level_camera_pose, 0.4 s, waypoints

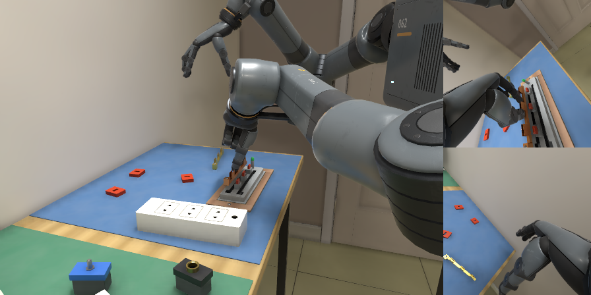R -38 68 916, 0 100 0, -100 0 8, 96, tips 17 -13 122, 29 106 123, 6 107 125, -18 107 121. L 29 240 665, -23 97 10, -8 8 -99, 4, tips 17 -33 123, 25 -62 124, 6 -45 64, -13 -42 57. Base. Camera 296, 0 30 95, 100 1 0
R490517479500600500400500508096t500500500i500500500m500500500r500500500 L507560416477597510492508401004t500500500i500500500m500500500r500500500 B500500500

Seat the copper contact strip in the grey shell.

R491517479 L508562416477597510492508401000t502492498i499508497 B501500500
